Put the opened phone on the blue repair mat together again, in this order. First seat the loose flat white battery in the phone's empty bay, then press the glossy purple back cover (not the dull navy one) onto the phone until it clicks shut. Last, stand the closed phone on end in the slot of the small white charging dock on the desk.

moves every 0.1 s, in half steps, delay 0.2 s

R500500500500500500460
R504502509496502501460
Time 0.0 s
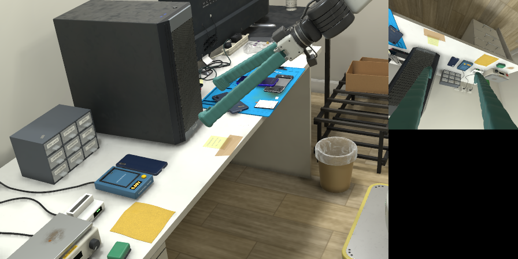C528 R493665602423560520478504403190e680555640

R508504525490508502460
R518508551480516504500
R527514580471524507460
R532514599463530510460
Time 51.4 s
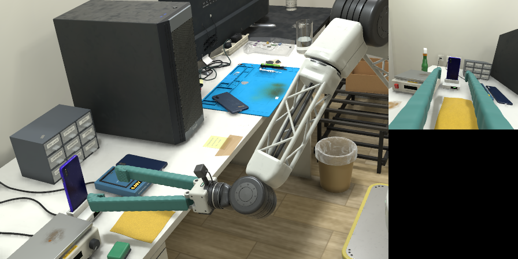C528 R419693547410512542542500591110e593600567

hold
hold
hold
hold
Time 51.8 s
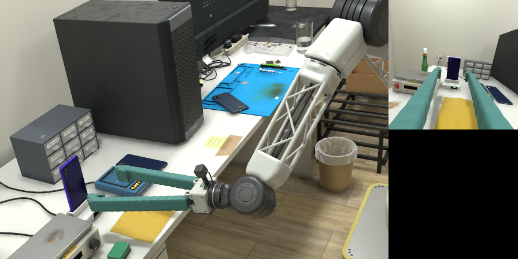C528 R419693547410512542542500591110e593600567

done
